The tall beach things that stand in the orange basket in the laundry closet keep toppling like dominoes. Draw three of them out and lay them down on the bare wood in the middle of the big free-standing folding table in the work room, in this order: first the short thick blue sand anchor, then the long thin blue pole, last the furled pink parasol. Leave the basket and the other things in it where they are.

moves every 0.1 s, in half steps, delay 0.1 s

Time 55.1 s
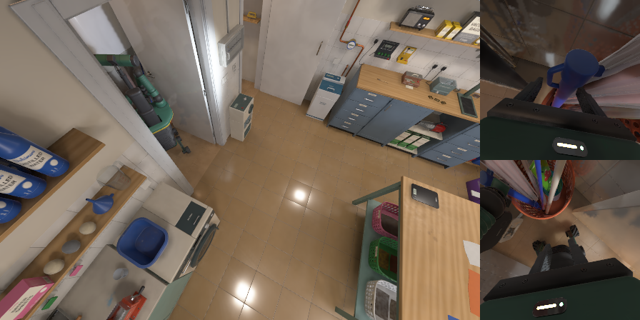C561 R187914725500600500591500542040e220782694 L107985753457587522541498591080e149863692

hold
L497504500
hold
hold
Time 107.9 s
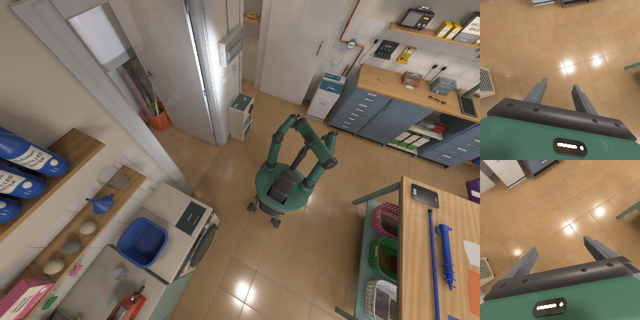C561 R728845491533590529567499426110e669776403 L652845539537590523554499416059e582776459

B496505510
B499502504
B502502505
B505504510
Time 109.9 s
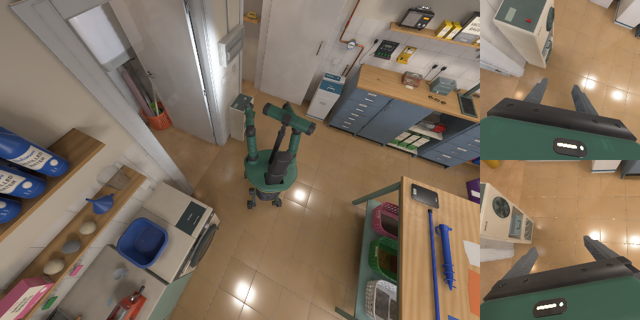C561 R619845592508590543598499482110e626776486 L530845584515590541594500466059e522776478

B539538584
B538539584
B538539583
B537537582
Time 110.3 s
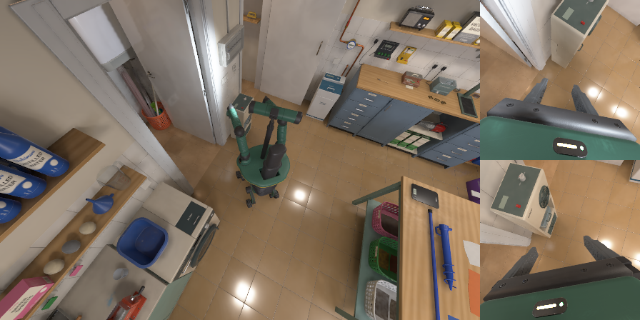C561 R563846611497590544600499508110e596776510 L479845581504590543600500491059e498776476

B537536580
B536535578
B534534575
B532533571
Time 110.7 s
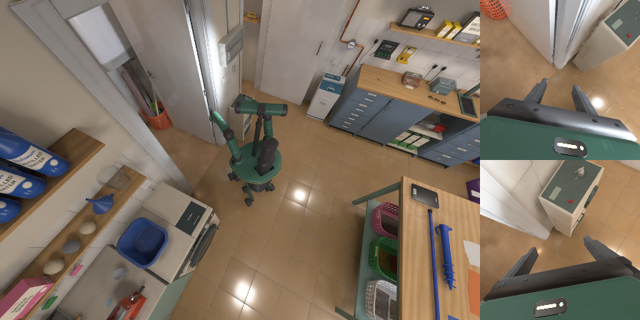C561 R506845615487590542595499532110e563776525 L432845566494590543599500515059e476776469

B531531567
B530528562
B527525558
B525523553
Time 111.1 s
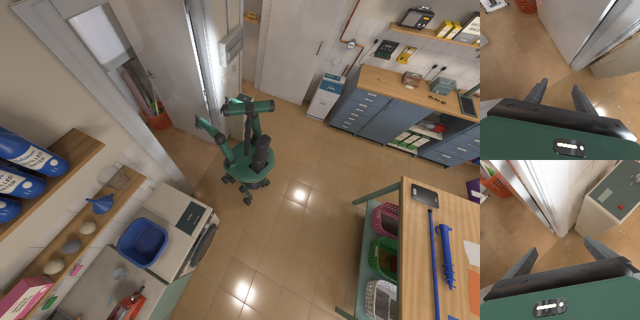C561 R458845608478590538586499551110e532776531 L395845544485590541594499535059e459776458

B522521547
B519518540
B516515534
B514512528
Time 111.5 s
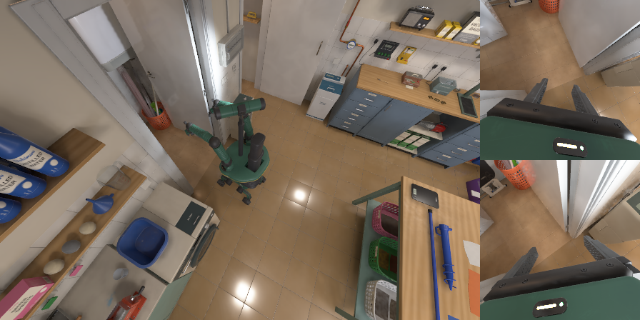C561 R426845596473590535578499563110e511776532 L373845524479590539588499548059e449776449

B511509522
B507506515
B503504508
hold
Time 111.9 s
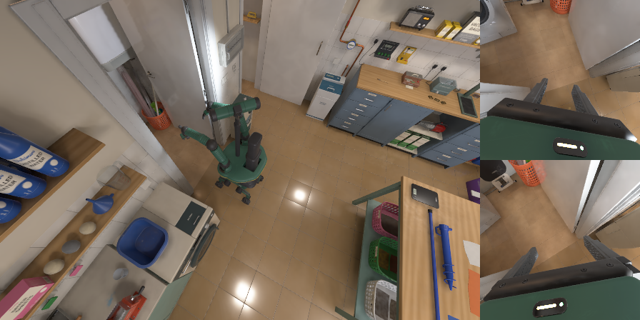C561 R411845590471590533573499568110e501776531 L364845514477590537584499554059e444776444

hold
hold
hold
hold
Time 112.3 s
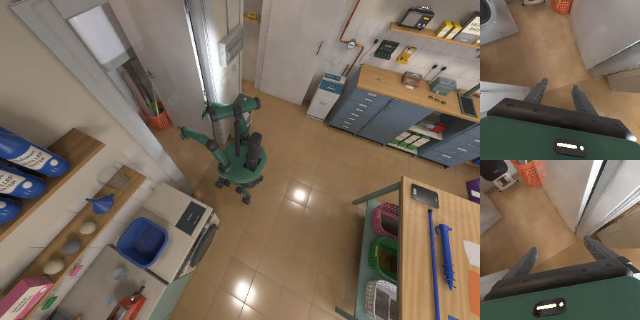C561 R411845589470590533573499568110e500776531 L364845513476590537584500555059e444776443

hold
hold
B502500500
B506500500
B511500501
